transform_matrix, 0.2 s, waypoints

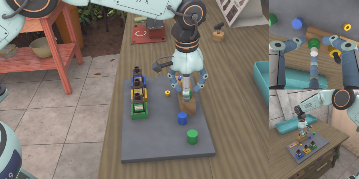R 533 304 912, 0 0 -100, -9 100 0, 41, tips 0 -28 146, 24 14 146, -25 14 147. Camera 624 -333 1423, -30 74 -60, 95 28 -12
matrix: -0.996 -0.090 0.001 0.533 -0.090 0.996 -0.001 0.304 0.000 -0.001 -1.000 0.912; gripper: 0.041; thumb: 0.000 -0.028 0.146; index: 0.024 0.014 0.146; middle: -0.025 0.014 0.147

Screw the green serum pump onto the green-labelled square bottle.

matrix: -0.996 -0.090 0.002 0.532 -0.090 0.996 0.000 0.305 -0.002 0.000 -1.000 0.910; thumb: 0.000 -0.029 0.146; index: 0.025 0.015 0.146; middle: -0.025 0.015 0.146
